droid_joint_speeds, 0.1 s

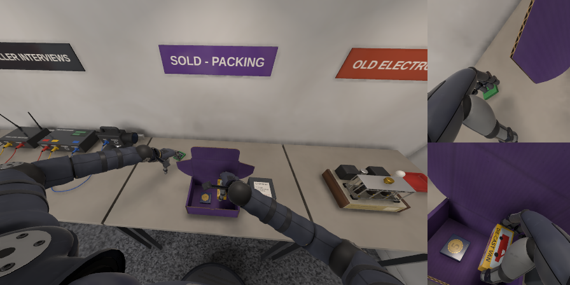R joints 36 16 -70 108 9 -78 70, 448 69 127, -1 21 -98, 98 17 3, 80, tips 16 0 124, 21 95 126, 4 95 125, -13 95 122, -27 89 109. L joints 51 68 -81 95 51 -30 30, 537 360 95, 3 1 -100, -97 26 -2, 90, tips 15 6 124, 21 -100 126, 4 -99 126, -12 -100 121, -27 -96 106. Torso joints 811. Base. Camera 129 21 726, 70 18 -69, 25 -97 0

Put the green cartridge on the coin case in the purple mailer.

[0.00, -0.01, 0.00, 0.01, -0.01, -0.01, 0.00, 0.32, 0.000, 0.000, 0.000, 0.000, 0.000, 0.000, 0.000, 0.000, 0.000, 0.000, 0.000, 0.000, 0.000, 0.000, 0.000, 0.21, -0.57, -0.13, -1.17, 1.18, 0.32, -1.23, 0.06, 0.000, 0.000, 0.000, 0.000, 0.000, 0.000, 0.000, 0.000, 0.000, 0.000, 0.000, 0.000, 0.000, 0.000, 0.000, 0.000, 0.000, 0.000, 0.00]
